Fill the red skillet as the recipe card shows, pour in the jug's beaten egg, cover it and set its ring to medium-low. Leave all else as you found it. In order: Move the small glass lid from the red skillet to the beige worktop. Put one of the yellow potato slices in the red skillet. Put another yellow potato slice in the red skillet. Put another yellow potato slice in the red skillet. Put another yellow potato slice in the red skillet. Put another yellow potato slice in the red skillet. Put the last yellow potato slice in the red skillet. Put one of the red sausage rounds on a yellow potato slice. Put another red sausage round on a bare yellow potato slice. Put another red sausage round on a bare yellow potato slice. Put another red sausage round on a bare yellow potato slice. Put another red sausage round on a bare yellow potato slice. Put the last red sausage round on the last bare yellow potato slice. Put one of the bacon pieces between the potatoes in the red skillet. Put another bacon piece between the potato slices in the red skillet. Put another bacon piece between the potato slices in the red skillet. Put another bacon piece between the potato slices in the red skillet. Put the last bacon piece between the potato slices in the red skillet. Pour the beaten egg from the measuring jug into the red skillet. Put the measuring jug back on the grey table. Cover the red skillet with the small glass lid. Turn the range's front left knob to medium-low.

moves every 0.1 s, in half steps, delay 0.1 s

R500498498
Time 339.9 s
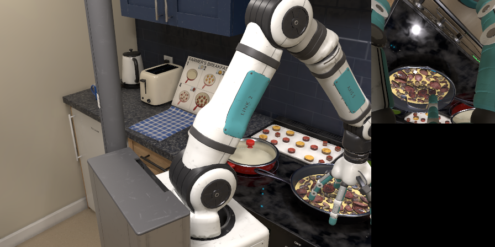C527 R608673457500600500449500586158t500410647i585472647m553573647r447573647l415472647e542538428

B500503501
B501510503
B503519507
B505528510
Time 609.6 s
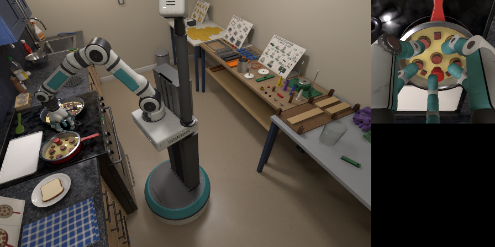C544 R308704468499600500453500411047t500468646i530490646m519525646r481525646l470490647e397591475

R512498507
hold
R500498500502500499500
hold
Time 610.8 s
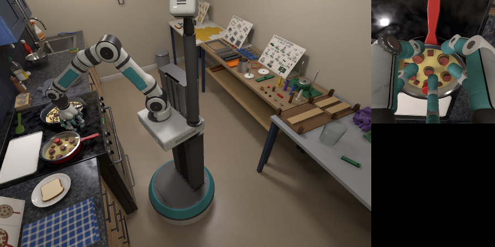C544 R324704469500600500456500410047t500468646i530490646m519525646r481525646l470490647e413591475

B458533500
B455536500
B453538500
B452538500
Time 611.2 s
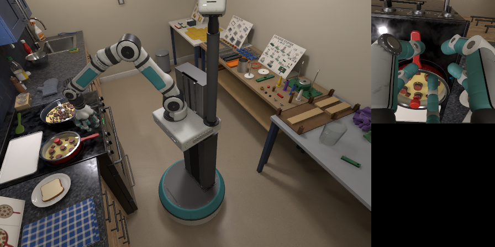C544 R349704467500600500456500410047t500468646i530490646m519525646r481525646l470490647e438591474

B453537500
B455536500
B458533500
B462530500
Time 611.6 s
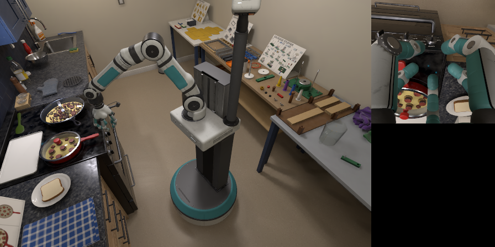C544 R375703466500600500456500410047t500468646i530490646m519525646r481525646l470490647e463591473

B468525500
B475520500
B482515500
B489509500
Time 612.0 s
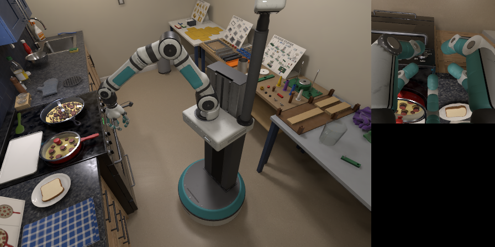C544 R391703466500600500456500410047t500468646i530490646m519525646r481525646l470490647e479591472

hold
hold
R478524515502496508500 B500500500
R462550527506492517500
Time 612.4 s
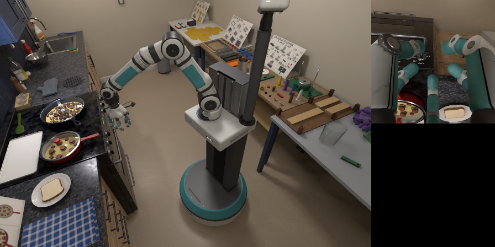C544 R389706467497600501457500410047t500468646i530490646m519525646r481525646l470490647e479591472

R452568539508486525500
R441578544509482531500
R437588549510478535500
R438592546511474537500
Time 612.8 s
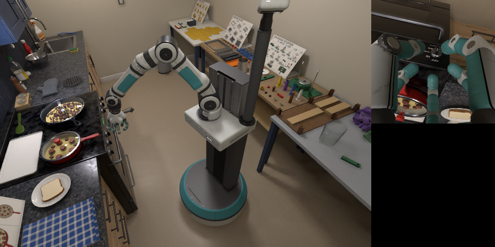C544 R378720475479598505467498406047t500468646i530490646m519525646r481525646l470490647e473595473

R444590541509470540500
R451586533508468543500
R464580522508468543500
R476572510505466542500
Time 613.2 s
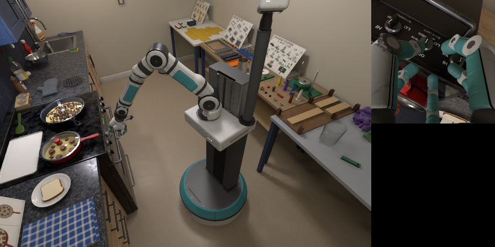C544 R365740483451587503490498401047t500468646i530490646m519525646r481525646l470490647e461604477

R487562500501464544500
R501554488497466544500
R516544479495468545500
R530534470492468544500
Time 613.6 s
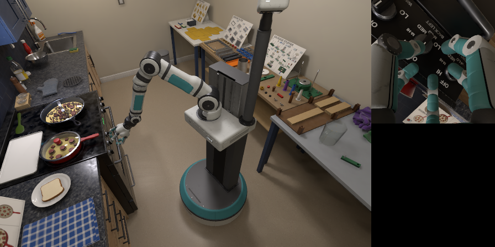C544 R362754480425564485519500402047t500468646i530490646m519525646r481525646l470490647e448620484

R541522466490470543500
R549512467487474542500
R549502472486480536500
R543496479487486529500
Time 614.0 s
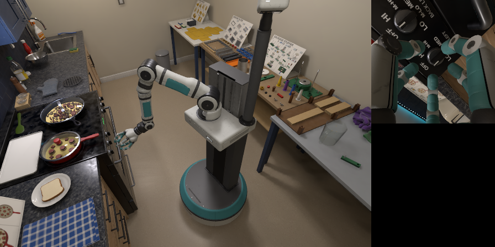C544 R371757473414539466537500407047t500468646i530490646m519525646r481525646l470490647e442632491

R525496488493494517500
R511498495496498506500
R504498498
hold
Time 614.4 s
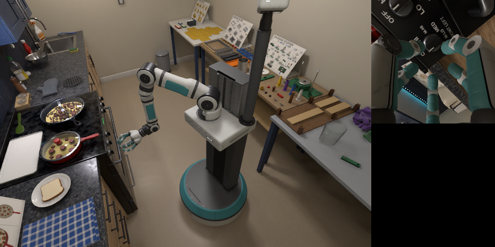C544 R374756471413531462540500408047t500468646i530490646m519525646r481525646l470490647e441635492

R499498498t500501500i499500500m499500500r501499500l501501500
R484504490t500503499i496501499m497497499r503497499l505502498
R466510481t500509496i487504495m492490495r508489495l514505494
R459514475t500501500i499500500m499499500r501499500l502501500
